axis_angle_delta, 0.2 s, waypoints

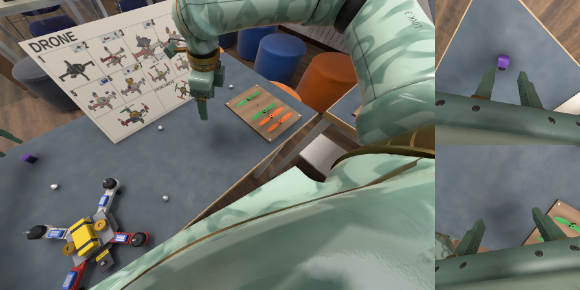R 440 -157 125, 0 0 -100, 77 -64 0, 81. L 610 396 78, 0 0 -100, 61 -80 0, 37. Base. Head -29 60. Camera 150 -32 435, 44 -24 -87, -48 -88 0

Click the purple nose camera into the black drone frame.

right position: 0.0 0.0 0.0; rotation: 0.09 -0.03 1.00 0.1
left position: -0.6 0.9 -3.5; rotation: 0.34 -0.74 0.58 0.2; gripper: 3.6
base: 0.0 0.0 0.0
head: 0.1 0.0
